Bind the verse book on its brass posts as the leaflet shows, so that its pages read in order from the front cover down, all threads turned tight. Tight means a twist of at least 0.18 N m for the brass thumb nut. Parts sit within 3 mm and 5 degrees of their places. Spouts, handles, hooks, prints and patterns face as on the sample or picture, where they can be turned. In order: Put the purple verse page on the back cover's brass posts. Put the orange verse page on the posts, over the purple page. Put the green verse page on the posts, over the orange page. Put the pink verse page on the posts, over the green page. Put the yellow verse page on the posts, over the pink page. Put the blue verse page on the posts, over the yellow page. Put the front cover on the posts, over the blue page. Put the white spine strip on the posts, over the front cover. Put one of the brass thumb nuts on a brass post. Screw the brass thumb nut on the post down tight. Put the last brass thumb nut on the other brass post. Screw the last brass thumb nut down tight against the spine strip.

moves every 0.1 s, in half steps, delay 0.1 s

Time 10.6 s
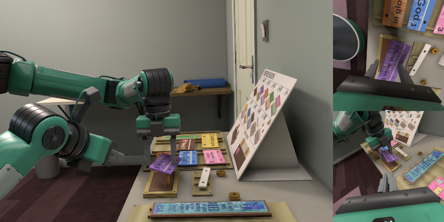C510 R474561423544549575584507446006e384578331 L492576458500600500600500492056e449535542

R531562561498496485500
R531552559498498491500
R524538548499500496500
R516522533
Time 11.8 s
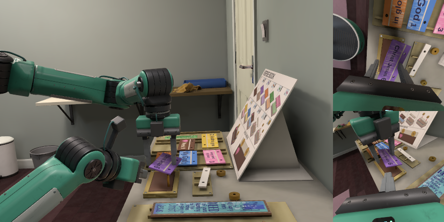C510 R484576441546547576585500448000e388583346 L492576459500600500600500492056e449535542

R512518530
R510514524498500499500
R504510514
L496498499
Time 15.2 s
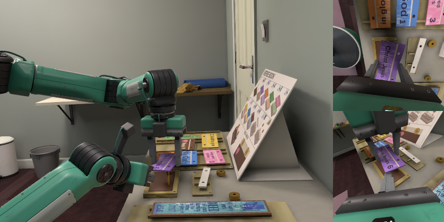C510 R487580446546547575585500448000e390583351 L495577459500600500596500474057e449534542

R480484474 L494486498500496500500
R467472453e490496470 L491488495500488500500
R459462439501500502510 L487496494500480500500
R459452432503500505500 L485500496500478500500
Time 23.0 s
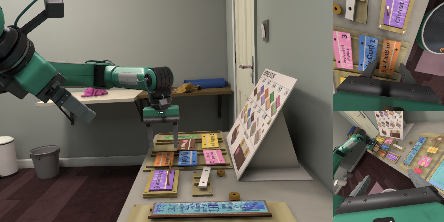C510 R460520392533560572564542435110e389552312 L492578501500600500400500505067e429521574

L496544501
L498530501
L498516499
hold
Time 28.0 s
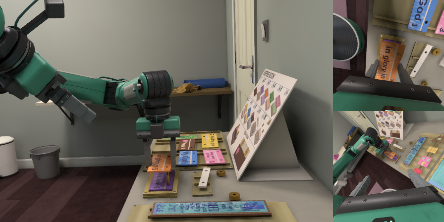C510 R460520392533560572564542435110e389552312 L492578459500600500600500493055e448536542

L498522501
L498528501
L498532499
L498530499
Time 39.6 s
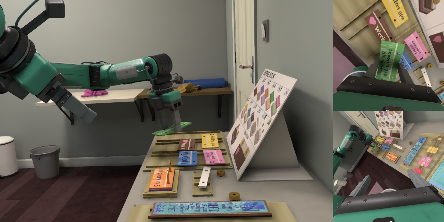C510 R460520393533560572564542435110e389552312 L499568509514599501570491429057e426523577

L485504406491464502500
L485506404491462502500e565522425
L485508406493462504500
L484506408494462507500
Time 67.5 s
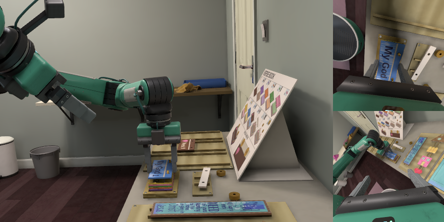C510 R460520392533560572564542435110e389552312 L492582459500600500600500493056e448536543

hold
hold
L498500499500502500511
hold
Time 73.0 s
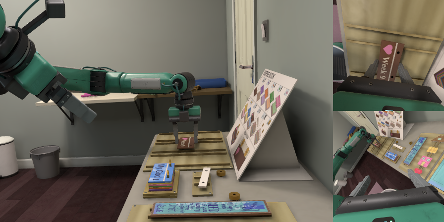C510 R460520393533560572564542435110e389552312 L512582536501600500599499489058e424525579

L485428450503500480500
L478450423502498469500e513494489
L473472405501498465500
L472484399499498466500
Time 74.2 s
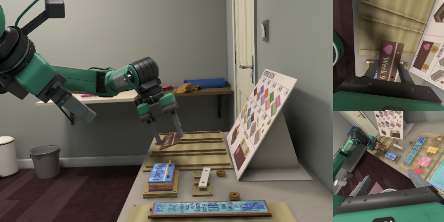C510 R460520392533560572564542435110e389552312 L497568480526596496596474492058e438529562

L473516403503500534500
L474520414505498533500
L481524443504498522500
L489526472501500511500
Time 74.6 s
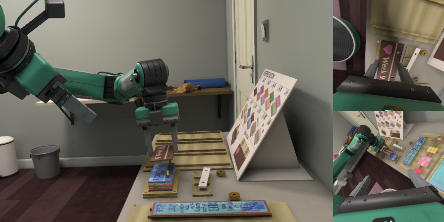C510 R460520392533560572564542435110e389552312 L492572460503600499600497493058e449533544

L495518495
L496508499500500500500
hold
L498500499
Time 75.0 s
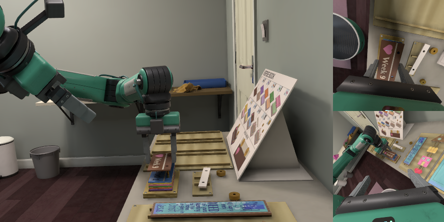C510 R460520392533560572564542435110e389552312 L492575459500600500600500493058e449534543

hold
hold
L499500502
hold
L498500501
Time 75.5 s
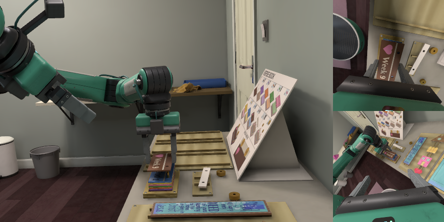C510 R460520392533560572564542435110e389552312 L492575459500600500600500493058e449534543

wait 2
L498502501
L498504501
L498508501
L498512499
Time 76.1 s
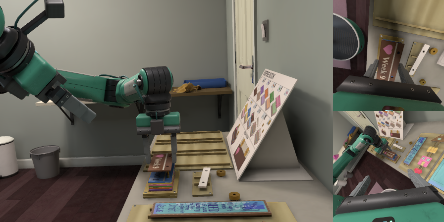C510 R460520392533560572564542436110e389552312 L492575459500600500600500493058e449534543

L498516499
L498520499
L496522499
L496522499
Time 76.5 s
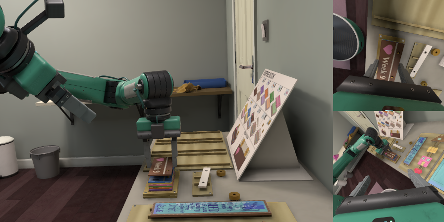C510 R460520392533560572564542436110e389552312 L492579459500600500600500493058e448536543

hold
L498504501
hold
hold
L498500499500500500510
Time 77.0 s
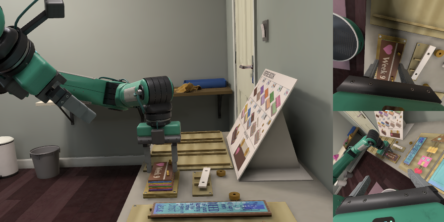C510 R460520392533560572564542435110e389552312 L492581459500600500600500493058e448537543

L498500499500500500509
hold
hold
L498498501
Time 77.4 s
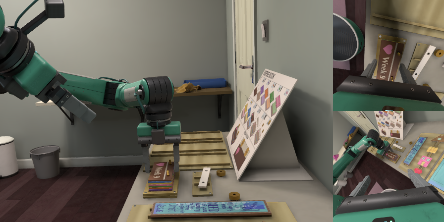C510 R460520392533560572564542435110e389552312 L492581459500600500600500493067e448536543

L498486501
L500472500500500500483
L521458500499502496500
L546452500498506493481
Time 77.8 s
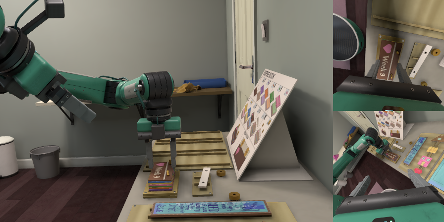C510 R460520392533560572564542435110e389552312 L494576459501600500600499492050e449534543

L571464499498510493500
L587486500499512496500
L593504501502512501500
L585514501503512505500
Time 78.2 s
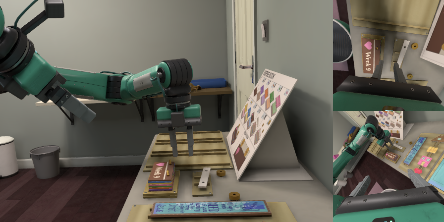C510 R460520392533560572564542435110e389552312 L512572459503600499599497484031e453530535

L556520501502508507500
L527524501501504504497
L506516502
hold
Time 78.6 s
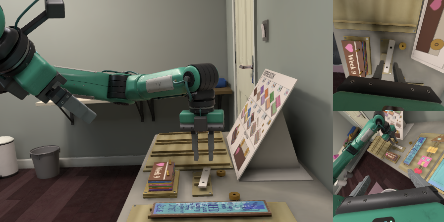C510 R460520392533560572564542436110e389552312 L521576459499600500598501480028e455529529

hold
L498502499
hold
hold
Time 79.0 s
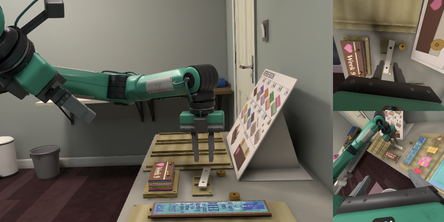C510 R460520392533560572564542435110e389552312 L521576459500600500598500480028e455529529

hold
L498510501
L498522501
L498540499500502500500
L496550499
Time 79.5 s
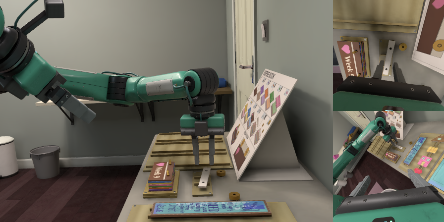C510 R460520392533560572564542435110e389552312 L521580459500600500598500479028e455531529

L496546499
L498530499
L498516501
L496506501
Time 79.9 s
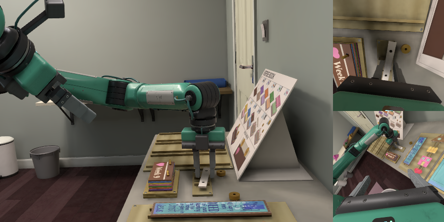C510 R460520392533560572564542435110e389552312 L521587459500600500598500479028e454534528

L496502501
hold
L498500499500500500488
hold
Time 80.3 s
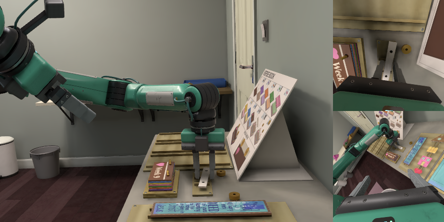C510 R460520392533560572564542436110e389552312 L521588459500600500598500479022e454534529

hold
hold
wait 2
L496484501
L496466501
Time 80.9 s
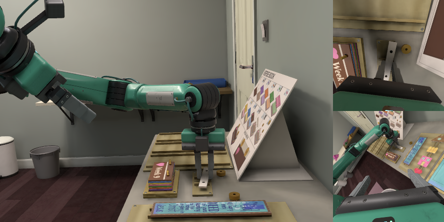C510 R460520392533560572564542436110e389552312 L521586459500600500598500479020e454534529

L491436502501498498500
L479418500501496498500
L449428498499492498500
L418458498498488499500
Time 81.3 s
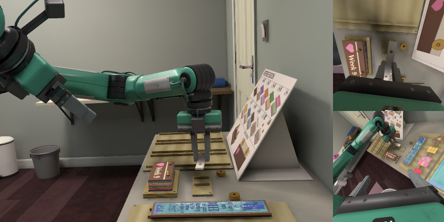C510 R460520392533560573564542436110e389552312 L516572458501600500598499482020e454529532

L402488500499486502500
L404510500501486504500
L434526500501490504500
L469530500499494502500
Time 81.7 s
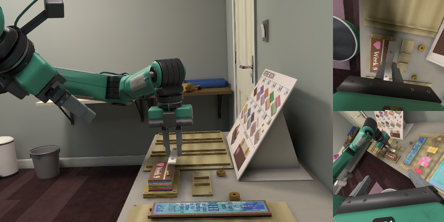C510 R460520392533560573564542436110e389552312 L498572459501600500600499491020e450532540

L488522499
hold
hold
hold
hold
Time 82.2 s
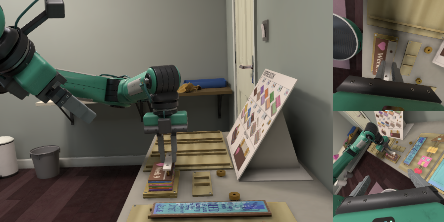C510 R460520392533560572564542436110e389552312 L497574458500600500600500492020e450533541

L498504499
L498506499
L498508501
L498510501
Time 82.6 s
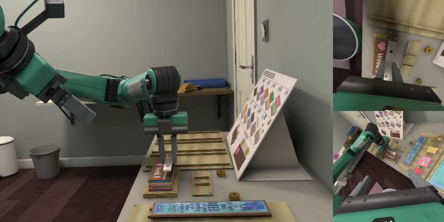C510 R460520392533560572564542436110e389552312 L497575458500600500600500492020e450534541

L498514501
L496516499
L496518499
L498518499
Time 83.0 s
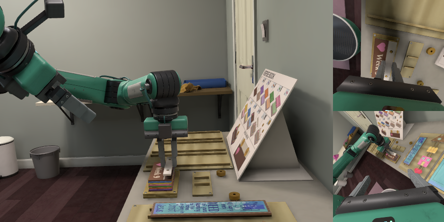C510 R460520392533560572564542435110e389552312 L497579458500600500600500492020e449535541

hold
L498504501
hold
hold
L498500499500500500510
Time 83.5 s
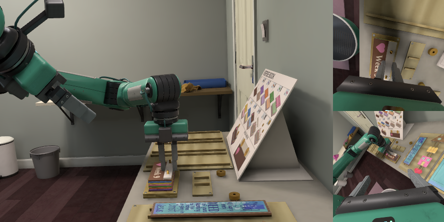C510 R460520392533560572564542435110e389552312 L497580459500600500600500492020e449536541

L498500499500500500509
hold
hold
L496498501
L496486501
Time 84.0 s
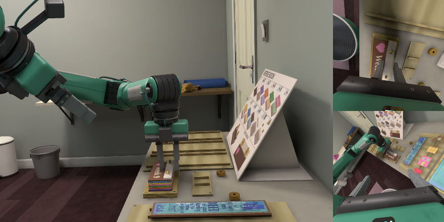C510 R460520392533560572564542435110e389552312 L497580458500600500600500492029e449536541

L500472500501502498500
L515462504499520489503
L530462511499542481505
L543472518503558476500
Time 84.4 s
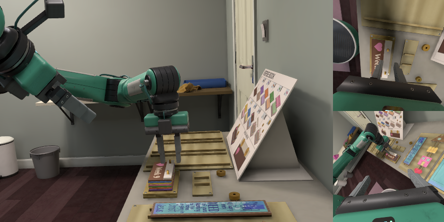C510 R460520392533560573564542436110e389552312 L500573460507600499597493477034e450532542

L551484518505566476500
L553494519508568477500
L553498519514568481504
L551498517517568484500
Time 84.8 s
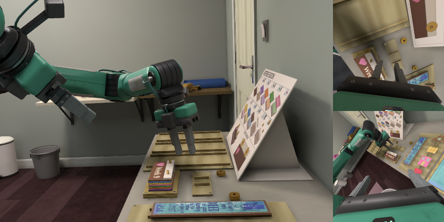C510 R460520392533560572564542435110e389552312 L511571463521598498577482438038e449529545

L551500517518566486500e515482475
L553504519522566489500e517484469
L551508518524566490500
L548522515524562490500
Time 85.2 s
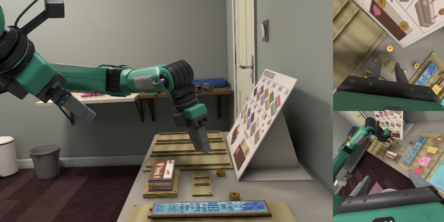C510 R460520392533560572564542435110e389552312 L524572467529596500530490405038e450524545

L541536516522554489500
L524540509515534492500
L507534504
L499518502501502498500
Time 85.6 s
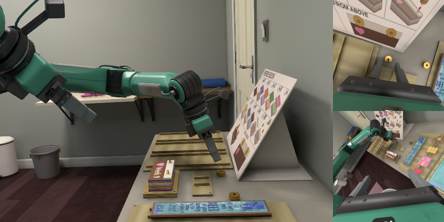C510 R460520392533560572564542435110e389552312 L530579469534594502504500400038e450525544

hold
L496500499
hold
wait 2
L500508500
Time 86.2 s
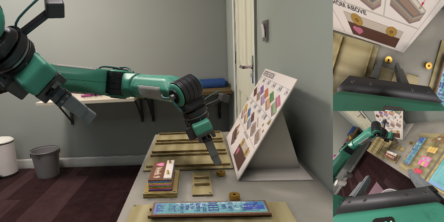C510 R460520392533560572564542435110e389552312 L530580469535594501504500400038e450526544

L504520499
L510532501
L512538501
L510534501
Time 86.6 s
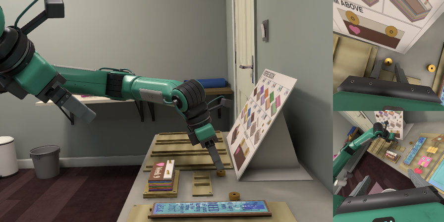C510 R460520392533560572564542435110e389552312 L533586469535594501504500400038e451528542

L506524500
L502512501
L498506499
hold
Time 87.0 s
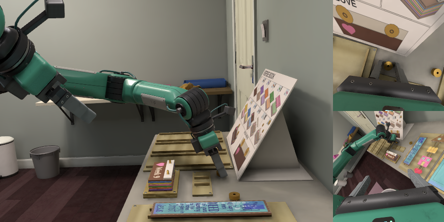C510 R460520392533560572564542435110e389552312 L534590469535594501504500400038e451529541

hold
L498500501500500500479
hold
hold
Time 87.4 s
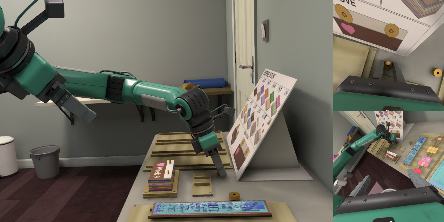C510 R460520392533560572564542435110e389552312 L534590469535594501504500400025e451530541

hold
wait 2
L496486501
L496468501
L496440501
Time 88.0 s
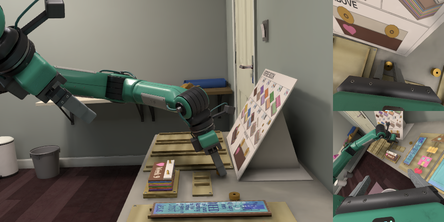C510 R460520392533560572564542435110e389552312 L534587470535594501504500400025e451528541

L490420499500502500500
L475410499498504499500
L456416502496506499500
L432444506496510499500
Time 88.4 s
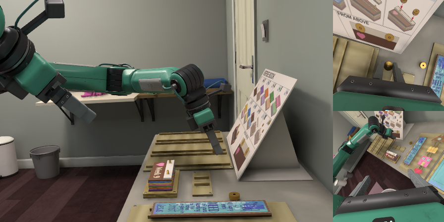C510 R460520392533560573564542436110e389552312 L529569470535593499501499400025e450522546

L411474506498512499500
L401494505499514502500
L396502506501514502500e485502525
L401508505503512503500
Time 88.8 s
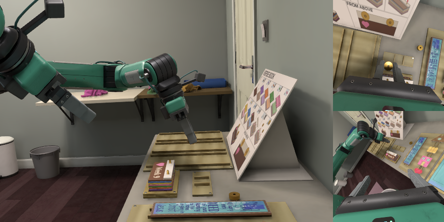C510 R460520392533560573564542436110e389552312 L509565471535593495491498400025e444521557

L409512506503512503500
L432516504501508502500
L458516503502506501500
L479510500
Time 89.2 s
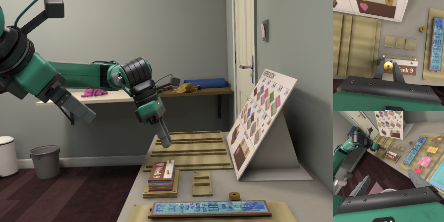C510 R460520392533560572564542436110e389552312 L496567472534594494485499401025e440521562

hold
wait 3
L496502499
hold
hold
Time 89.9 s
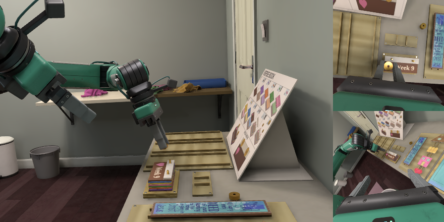C510 R460520392533560572564542435110e389552312 L494568472534594495484500401025e439521563

hold
L502504494
L508508488
L515518483
L518524480
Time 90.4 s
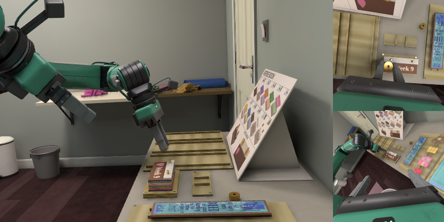C510 R460520392533560572564542435110e389552312 L496569470534594495484500401025e441522561

L512526487
L504522495
L496516499
L496510499
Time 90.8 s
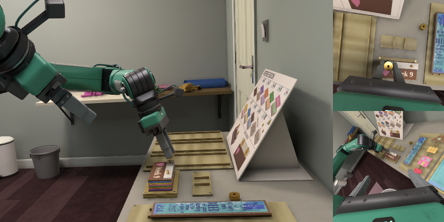C510 R460520392533560572564542435110e389552312 L498575468534594495484500401025e442525559

L498508499
L498510499
hold
hold
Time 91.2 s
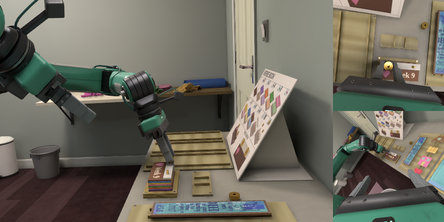C510 R460520392533560572564542435110e389552312 L498576468534594495484500401025e442525559

L496502501
hold
L496502501500500500510
L498502499500500500509
L498500499
